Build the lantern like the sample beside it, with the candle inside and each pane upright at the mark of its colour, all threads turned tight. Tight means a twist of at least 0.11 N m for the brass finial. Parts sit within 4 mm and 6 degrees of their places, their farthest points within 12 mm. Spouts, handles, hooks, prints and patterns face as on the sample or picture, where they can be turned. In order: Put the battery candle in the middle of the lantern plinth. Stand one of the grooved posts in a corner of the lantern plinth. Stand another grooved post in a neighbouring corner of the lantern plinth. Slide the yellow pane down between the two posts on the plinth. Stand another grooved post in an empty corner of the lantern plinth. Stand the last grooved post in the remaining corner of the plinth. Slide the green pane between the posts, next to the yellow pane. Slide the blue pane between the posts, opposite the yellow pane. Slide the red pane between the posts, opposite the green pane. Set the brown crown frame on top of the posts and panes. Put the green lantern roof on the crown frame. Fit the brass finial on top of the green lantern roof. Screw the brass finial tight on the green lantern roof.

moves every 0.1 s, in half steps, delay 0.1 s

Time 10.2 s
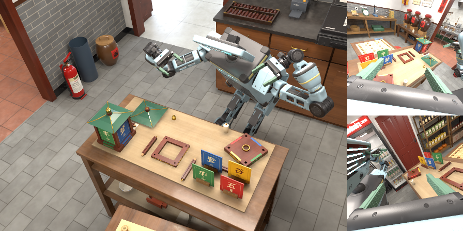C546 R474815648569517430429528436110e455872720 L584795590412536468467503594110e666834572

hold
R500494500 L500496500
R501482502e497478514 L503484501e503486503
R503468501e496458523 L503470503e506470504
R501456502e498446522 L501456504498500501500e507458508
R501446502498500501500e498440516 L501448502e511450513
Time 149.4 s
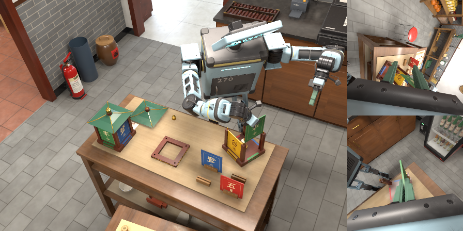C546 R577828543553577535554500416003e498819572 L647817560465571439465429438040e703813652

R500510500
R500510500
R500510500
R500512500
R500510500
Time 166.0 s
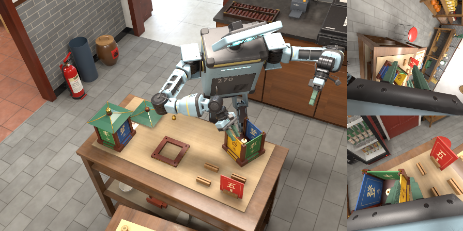C546 R549851534546578457431501428026e453823584 L647817560465571439465429438040e703813652

R445508410500486500500
R447508409499486498500
R449510408497484499500
R451512410498484501500
R458518411498484501500
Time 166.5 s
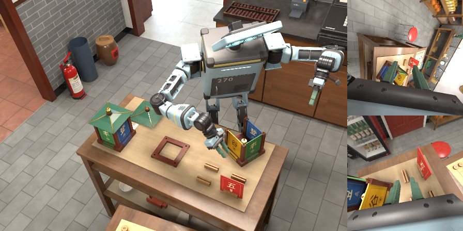C546 R535853510552577463441501419026e453825584 L647817560465571439465429438040e703813652

R468524418498486501500
R487530439500490500500
R504528462500494500500
R509518484
hold
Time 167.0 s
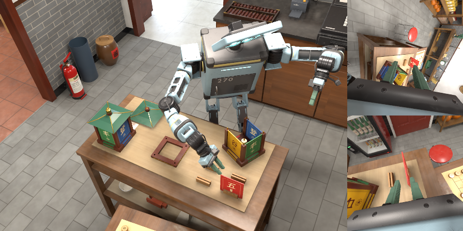C546 R528859492556577470451501413026e466826578 L647817560465571439465429438040e703813652

hold
hold
hold
R511518489
R523534482498502501500
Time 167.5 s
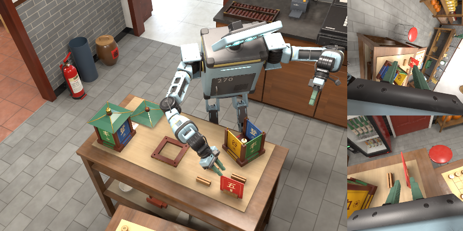C546 R529860491556577469451501413026e466827578 L647817560465571439465429438040e703813652

R532544479
R531540479
R526534483
R517524489
R509512494
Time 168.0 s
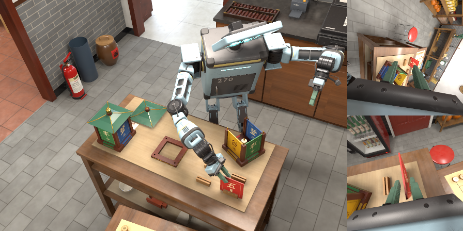C546 R536870486556577468450500413026e476830575 L647817560465571439465429438040e703813652

hold
hold
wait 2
R500500500500500500474
hold
hold
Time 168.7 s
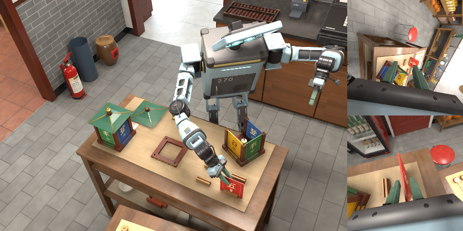C546 R537872486555577468450500413024e478830575 L647817560465571439465429438040e703813652

hold
hold
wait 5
R500490500
R500474500
R500456500
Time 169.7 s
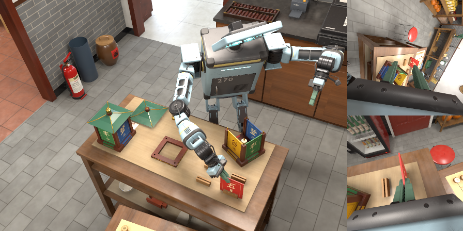C546 R537871486556577468450500413003e478830575 L647817560465571439465429438040e703813652

R501444502
R502432510500496500500
R504418522500488500500
R508408538500482500500
R512406553500476500500
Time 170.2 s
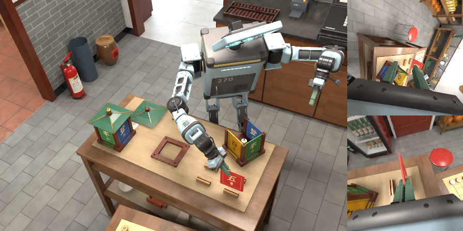C546 R537855488557577470453500411003e476823574 L647817560465571439465429438040e703813652

R513414566500472500500
R516420573500468500500
R517428581501466502500
R517436588501466502500e478474509
R520444593502468499500e476478510
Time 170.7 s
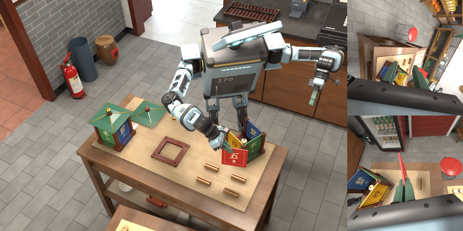C546 R541832506562577485478499402003e469814576 L647817560465571439465429438040e703813652

R520448600502468499500
R521460603502466499500
R520466606502466499500
R521474608503466501500
R522482610501464502500
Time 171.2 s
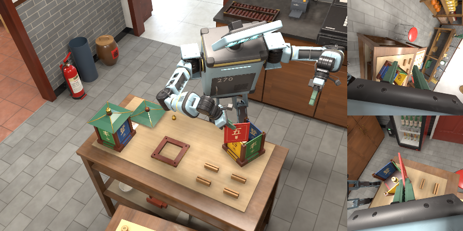C546 R547819532564577504508499400003e463811578 L647817560465571439465429438040e703812652

R520490606500462500500
R517496598502462499500
R516506588503462501500
R515518580502462499500
R512530562502470499500
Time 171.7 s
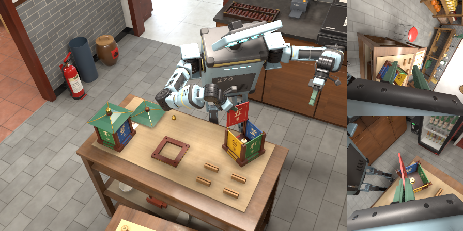C546 R552816559558578525541499409003e463812579 L647817560465571439465429438040e703812652

R506538536502484499500
R501532514500494500500
hold
R500504500
hold
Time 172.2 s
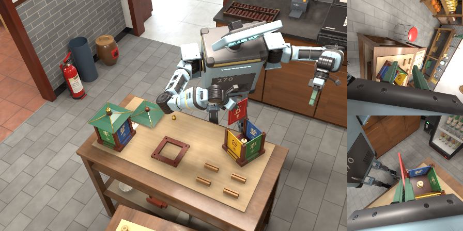C546 R553823568554577534554499416003e463818579 L647817560465571439465429438040e703812652

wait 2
R499502498
R501506497
R501510497502500499500
R502512499
R501512497
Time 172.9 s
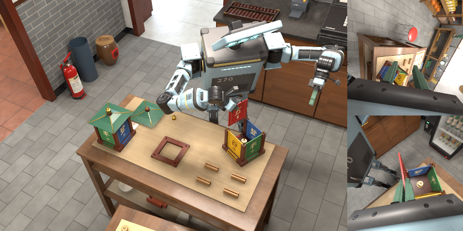C546 R554825568554577534554500416003e463818579 L647817560465571439465429438040e703812652

R501510497500498500500
R501510497
R502512499
R500512500
R500512500
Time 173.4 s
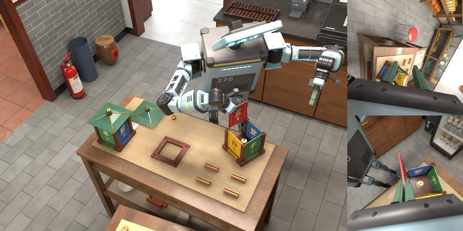C546 R554828567553577535555500416003e463820579 L647817560465571439465429438040e703812652

R500510500
R500510500
R500508500
Re496498501
hold
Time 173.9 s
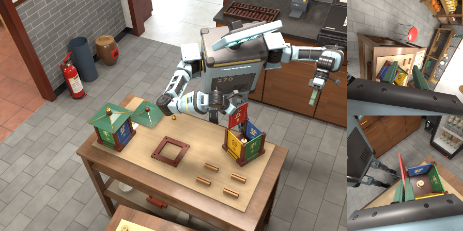C546 R554831567553577535554500416003e462822579 L647817560465571439465429438040e703812652

hold
R500518500
R500538500
R500554500502500499500
R500560500
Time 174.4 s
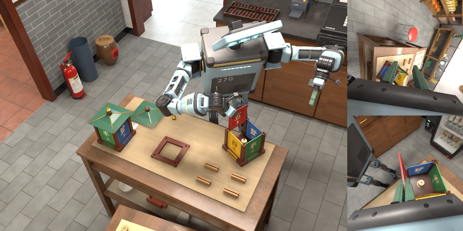C546 R554836568553577535555500416003e461823580 L647817560465571439465429438040e703812652

R498562501
R500562500
R500562500500502500500
R500562500
R499558503e493520509
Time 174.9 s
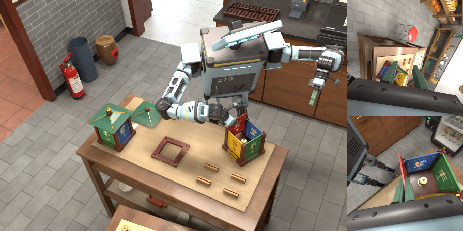C546 R554853568554577535554501416003e459832582 L647817560465571439465429438040e703812652

R501550502
R500540500
R500528500
R500514500
hold
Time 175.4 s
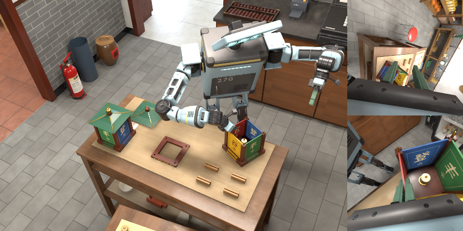C546 R554864568554577535554501416003e458837585 L647817560465571439465429438040e703812652

hold
R500502500500500500523
hold
hold
hold
